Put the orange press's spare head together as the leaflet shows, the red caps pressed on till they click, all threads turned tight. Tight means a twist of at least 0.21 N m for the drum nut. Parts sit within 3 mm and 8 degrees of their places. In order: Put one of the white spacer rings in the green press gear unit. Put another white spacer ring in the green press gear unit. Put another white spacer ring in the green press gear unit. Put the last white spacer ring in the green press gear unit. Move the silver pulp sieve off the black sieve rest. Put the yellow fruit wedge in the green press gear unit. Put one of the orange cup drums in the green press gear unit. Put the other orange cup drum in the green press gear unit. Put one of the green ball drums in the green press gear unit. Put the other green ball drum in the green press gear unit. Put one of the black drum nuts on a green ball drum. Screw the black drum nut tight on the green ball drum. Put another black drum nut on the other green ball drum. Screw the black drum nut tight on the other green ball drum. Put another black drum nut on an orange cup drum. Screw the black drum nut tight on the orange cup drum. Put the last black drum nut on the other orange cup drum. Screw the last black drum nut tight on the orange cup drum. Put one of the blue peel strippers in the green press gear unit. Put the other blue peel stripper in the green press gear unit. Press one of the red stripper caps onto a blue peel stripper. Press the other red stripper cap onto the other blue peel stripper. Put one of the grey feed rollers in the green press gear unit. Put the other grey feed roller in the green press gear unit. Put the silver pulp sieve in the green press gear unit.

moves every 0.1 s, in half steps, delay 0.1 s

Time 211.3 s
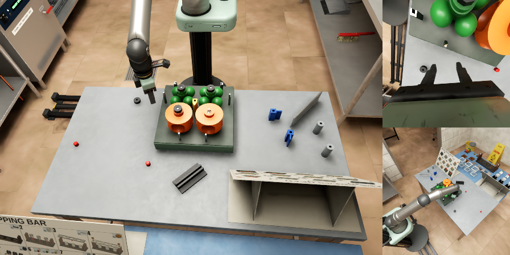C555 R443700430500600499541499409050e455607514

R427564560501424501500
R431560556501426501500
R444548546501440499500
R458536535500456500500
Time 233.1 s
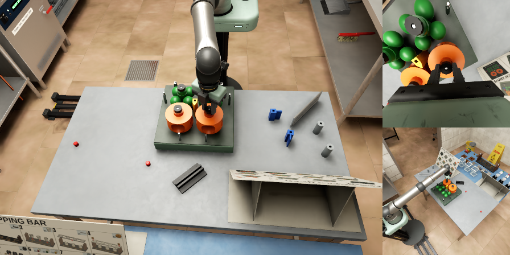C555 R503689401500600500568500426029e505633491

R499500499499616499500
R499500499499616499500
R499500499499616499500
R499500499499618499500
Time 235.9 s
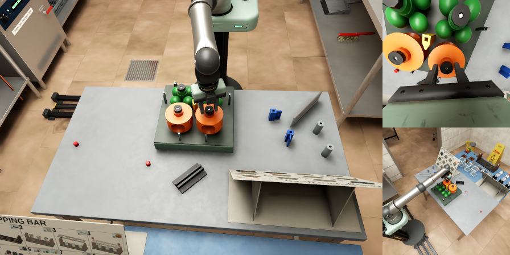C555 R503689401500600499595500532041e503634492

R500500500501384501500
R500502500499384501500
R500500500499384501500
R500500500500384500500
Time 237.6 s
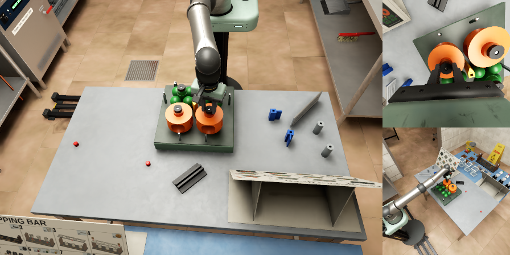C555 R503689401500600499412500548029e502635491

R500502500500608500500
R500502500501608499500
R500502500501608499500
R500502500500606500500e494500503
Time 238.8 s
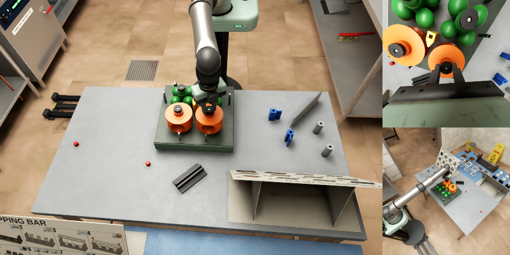C555 R503689401500600500599500516029e504633491

R500502497499608499500
R500502497499608499500e499504499
R500502497499608499500
R499502499499606499500
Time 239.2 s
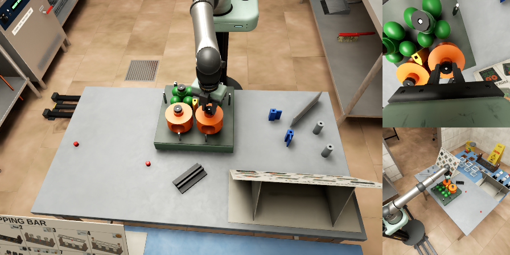C555 R503689401499600500579501439029e505634491

R499502499499608499500
R499500499499608499500
R499500499499608499500
R499500499499604499500
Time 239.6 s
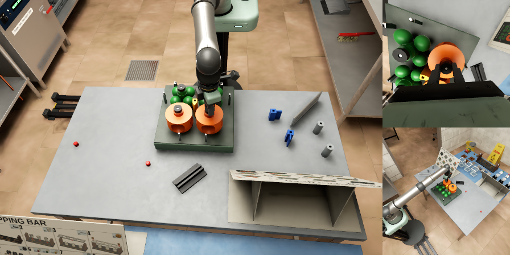C555 R503689401500600500510500400029e506634491

R499500499499580499500
R497500500499552501500
R497500500499528501500
R499500499500512500500
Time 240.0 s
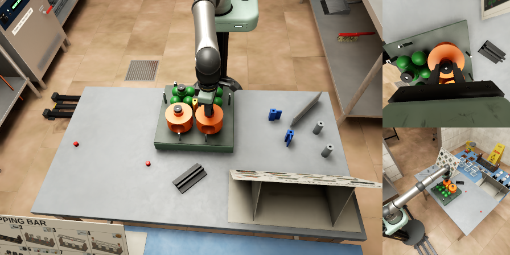C555 R503689401500600499470499405030e506632492

hold
hold
R500500500500546500500
R500500500500582500500
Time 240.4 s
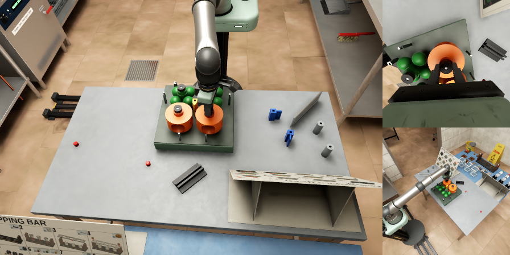C555 R503689401500600500465500406030e506633491

R500500500500560500500
R500500500500522500500
hold
hold
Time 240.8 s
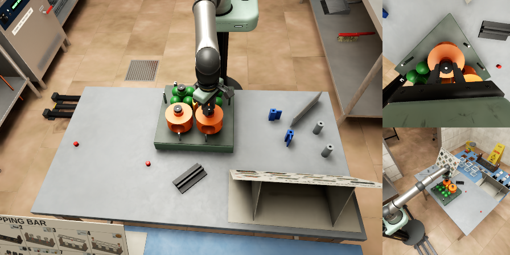C555 R503689401500600500435500424031e507632491

R500500500500502500520
hold
hold
hold
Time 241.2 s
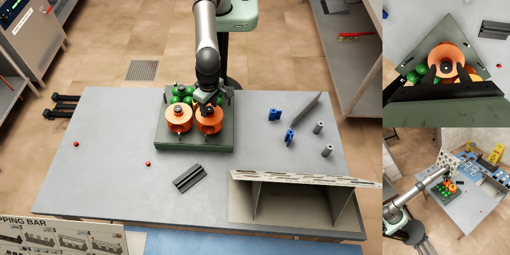C555 R503689401500600500435500424051e507632491

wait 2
R503472503
R511450505497496500491
R541464495490472504500e496452516
R568496482485444507500e504456515
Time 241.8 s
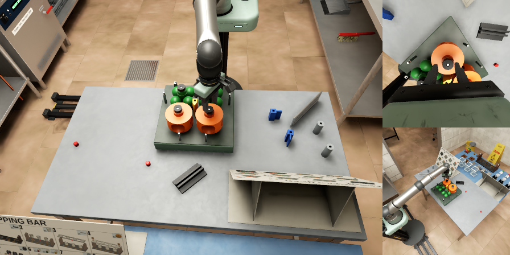C555 R507682401499600497442496419042e507626493

R586518478480432512500e512456514
R592528483480430514500
R593530485480430517500
R593534482480432520500
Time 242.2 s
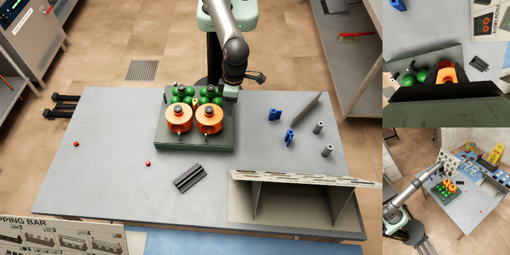C555 R526688396494598480492480402042e511618496

R593534485482432521500
R593532485483432526500
R593530485483434529500
R593532485485436530500e548514494
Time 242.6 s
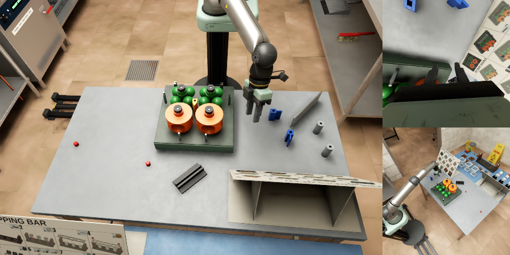C555 R544694393490593466540472413042e517617496

R590534485486436534500e552522492
R592534483486438537500e559526494
R593534485486440540500e568530496
R587532485486444540500e566534498
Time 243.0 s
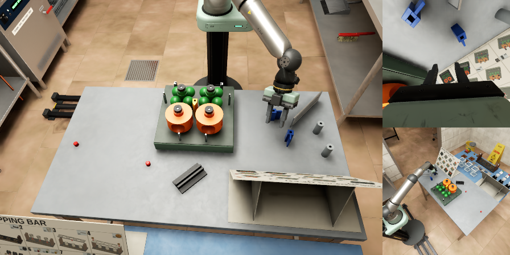C555 R565701389486586451582482445042e530622494

R569526489489456531500
R549518492492468523500
R527510495495482514500
R511506500
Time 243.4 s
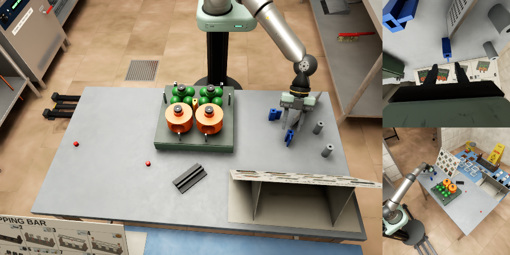C555 R579707387485579440597499474042e541628493

R503500500
hold
hold
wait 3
R500518500
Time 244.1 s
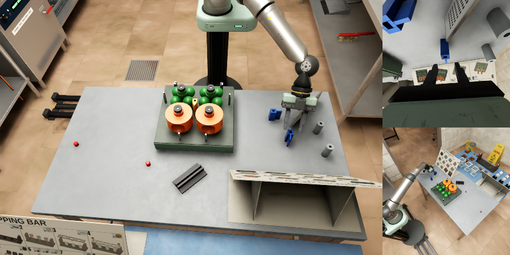C555 R579707387484578440597500475042e543629494

R500538500500498500500
R500546500
R499542501
R500528500
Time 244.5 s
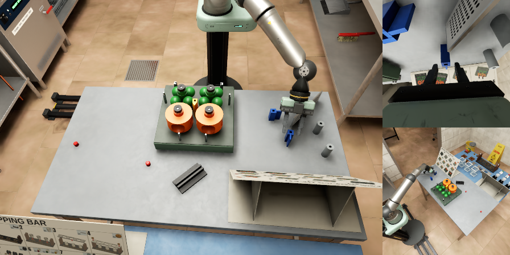C555 R579713387485578440597500476042e544632493

R500514500500500500470
hold
hold
hold
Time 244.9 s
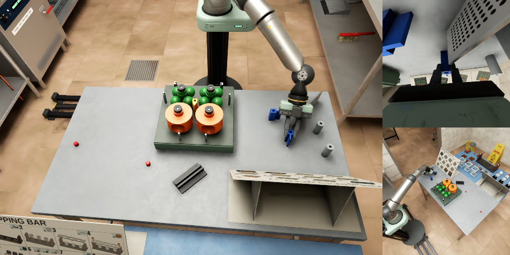C555 R579717387485578440597500476021e544634492

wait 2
R489476506500506500500
R475452515500516500500
R442440533500538500500
R413442552501560499500e485436519
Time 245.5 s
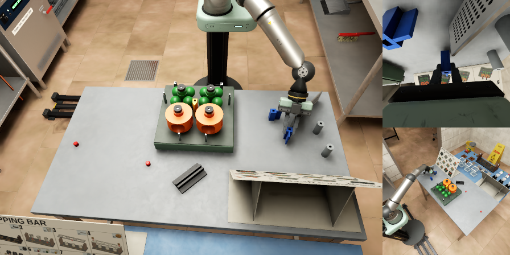C555 R575711390480578441594500467021e543626495

R399438561501570501500e483442520
R396438564501572501500e485448519
R399438566501572501500e482454519
R399436569501574501500
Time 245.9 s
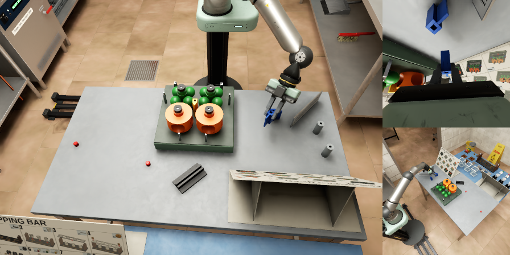C555 R554697403454578459566499425021e539613499

R401438568500574500500
R403438568500572500500
R408440566503572500500
R417452562503566500500
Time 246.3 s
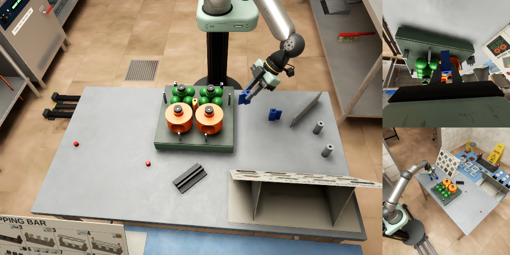C555 R535685416440578484523499403021e535607502

R447492540501542501500
R473528519501518501500
R493532504
R499514501500502500500e491506494
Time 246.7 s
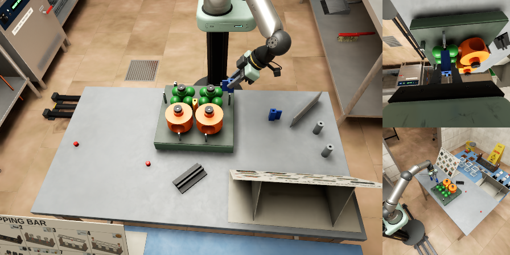C555 R523682426438578506491500400021e531605502

hold
hold
hold
hold
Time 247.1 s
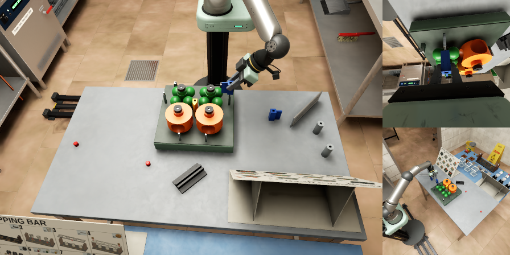C555 R523684426438578506490500401021e530606502

R499500499
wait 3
R500508500
R500516500
R500518500
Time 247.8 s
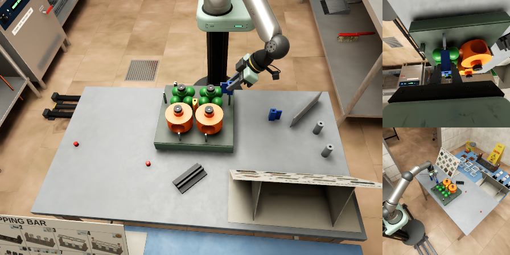C555 R522685426438578506490500401021e530607501

R500516500
R500510500
R500504500
hold
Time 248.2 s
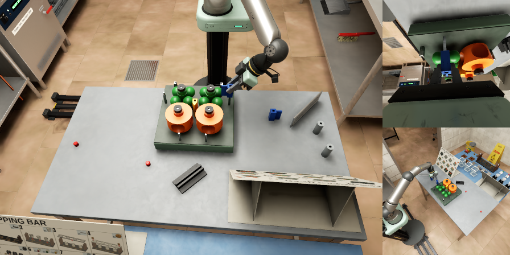C555 R522688426438578506490500401021e530608501

hold
R500506500
R500514500
R500524500
R500532500
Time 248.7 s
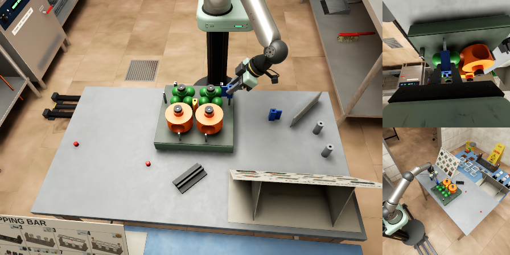C555 R522690426438578506490500401021e530609500

R500542500
R500548500
R500542500
R500530500
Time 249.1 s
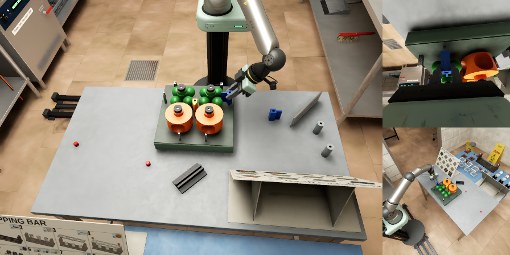C555 R522700426438578506490500401021e531614498

R500516500
hold
hold
R500502500500500500521
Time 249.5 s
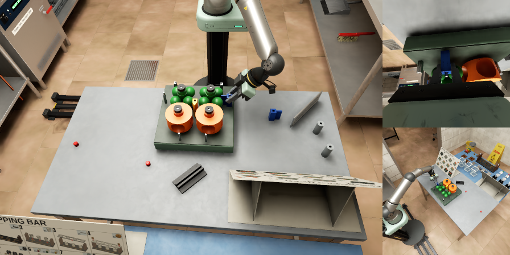C555 R522702426438578506490500401021e531615497

hold
hold
hold
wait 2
R500476500
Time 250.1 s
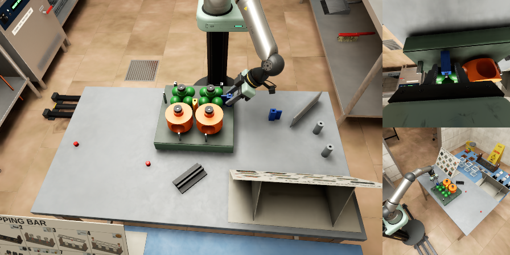C555 R522703426438578506490500401042e531615497

R503452500501500499500
R520442497500500492500
R538452492498500484500e490482510
R569490486497500472500
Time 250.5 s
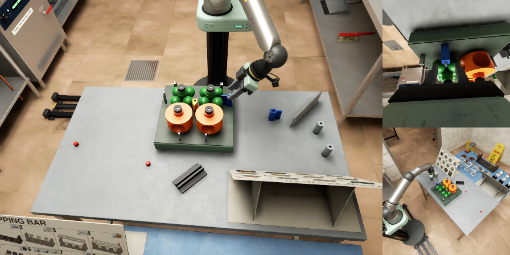C555 R525693425442581506490500401042e531611499

R594530480497500460500
R609548477497500455500
R609550477495500453500
R607548479495500453500
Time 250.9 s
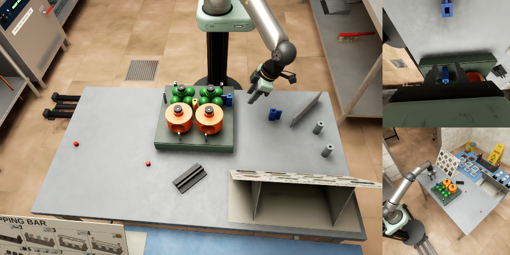C555 R549700420472596503490500401042e530616497

R604544479495500456500e491540480
R583534483495500465500
R556524488497500475500
R531514494498500484500
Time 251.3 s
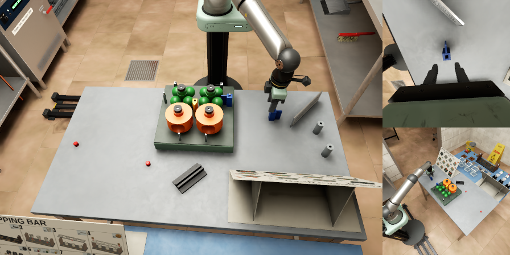C555 R567708416498600500490500401042e529623494

R513508496
hold
hold
hold
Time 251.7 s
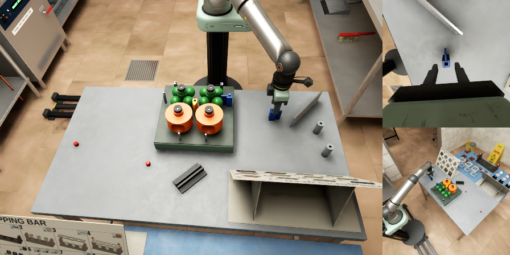C555 R569709416500600500490500401042e529624493

hold
R500518500
R500538500
R500546500
R500542500
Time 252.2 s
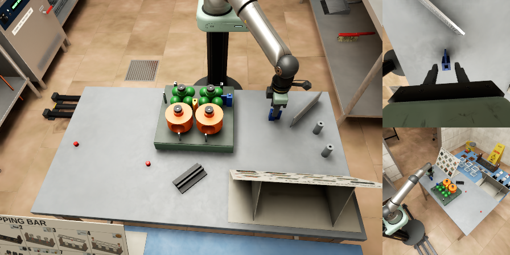C555 R569714416500600500490500401042e530626493

R500528500
R500514500500500500469
hold
hold
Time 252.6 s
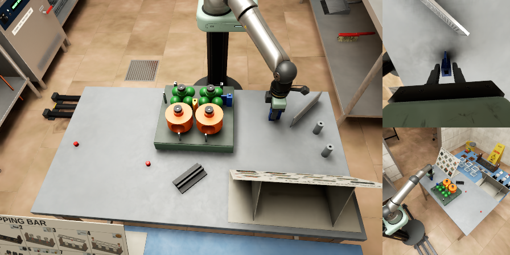C555 R569719416500600500490500401021e530629492

hold
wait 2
R492474500
R476446502
R446428506e456446516
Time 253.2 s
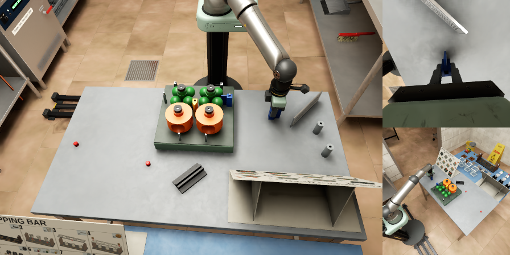C555 R566713416500600500490500401021e528625493

R421426512e437438522
R405422514
R405420514
R405420514
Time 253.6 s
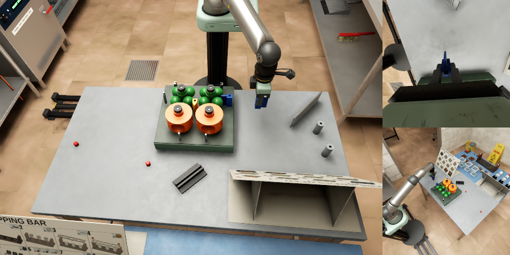C555 R550698419501600499490499401021e518614497

R404422513
R401428513e447460535
R397434514e445466536
R390446516e447472535
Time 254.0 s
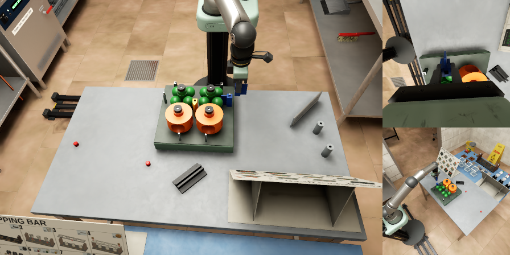C555 R528682422501600500490500400021e506602506

R386460517e448478533
R380480517e447486529
R377494517e447494526
R376498516e448500522
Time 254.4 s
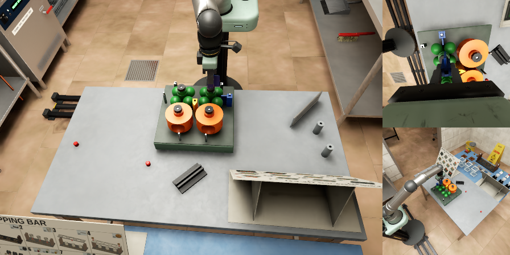C555 R499675426501600500490500400021e491597515

R376500516e449504521
R376500516e451510519
R380504517e452514515
R387516516e453520511
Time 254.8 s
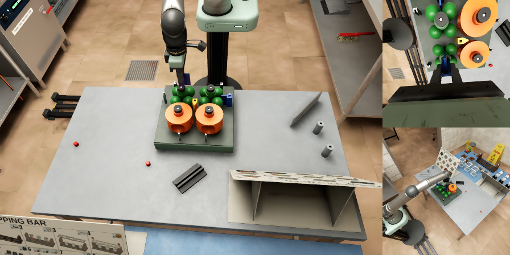C555 R472675430501600500490500401021e480599519

R400532514e458526506
R439546508
R480552503
R500536500
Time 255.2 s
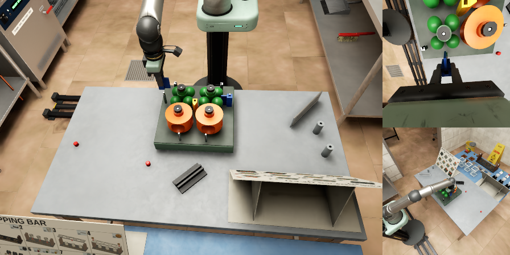C555 R458682432501600500490500401021e474603519

hold
R500502500
hold
hold
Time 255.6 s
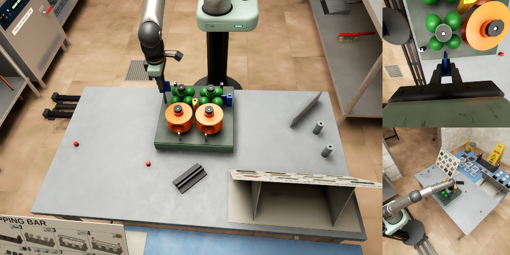C555 R458686432500600500490500401021e473605519

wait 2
R501506499
R504514499
R503518500
R500518500
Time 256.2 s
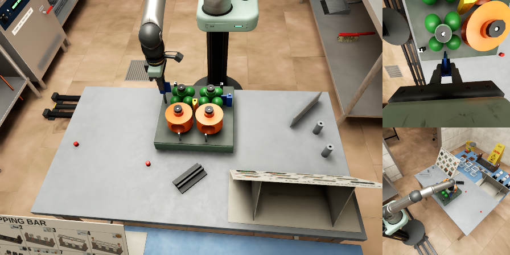C555 R458688432501600500490500401021e473605518

R500512500
hold
hold
hold
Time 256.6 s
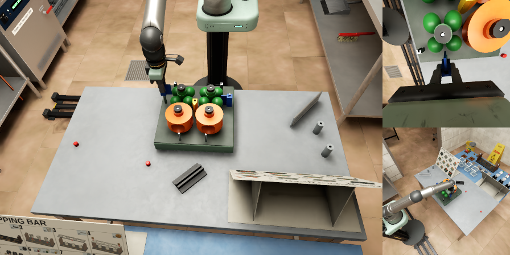C555 R458690432500600500490500401021e473606518

R500506500
R500514500
R500524500
R500532500
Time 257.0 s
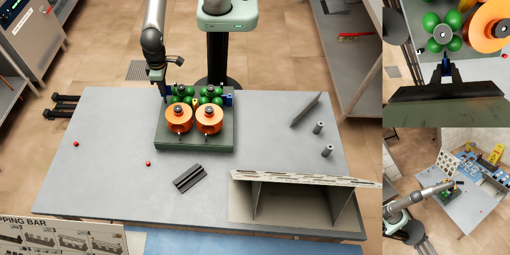C555 R458692432501600500490500401021e473606518

R500542500
R500548500
R500542500e489520495
R500528500
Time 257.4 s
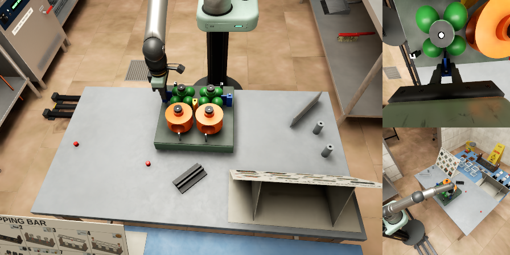C555 R458702432500600500490500401021e471611516

R500514500
hold
hold
R500500500500500500521
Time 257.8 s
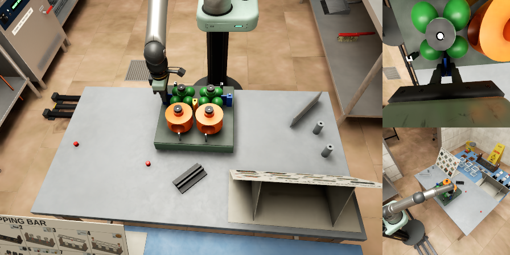C555 R458704432500600500490500401021e471612515

hold
hold
hold
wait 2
R500472500
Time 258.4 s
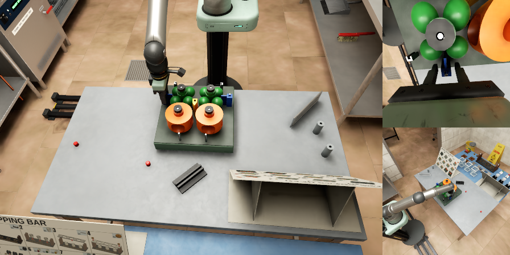C555 R458704432500600500490500401042e471612515

R500444500500500500494
R500432500
R500440500
R500464500
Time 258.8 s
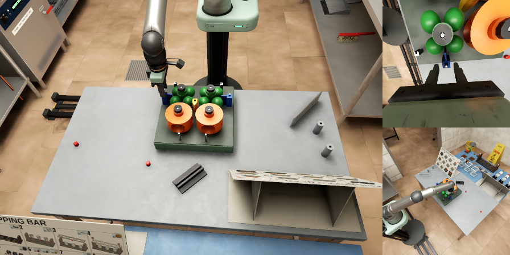C555 R458693432500600500490500401036e472607517

hold
R500500500
hold
B500499500
B500494500
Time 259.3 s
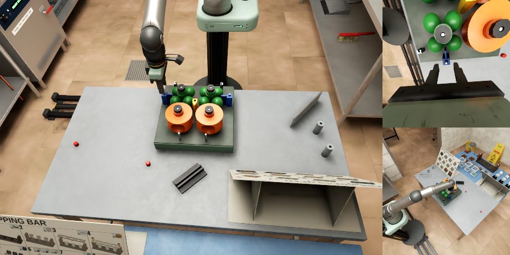C555 R458690432500600500490500401036e473606518

B500485500
B500473500
B500463500
B500455499
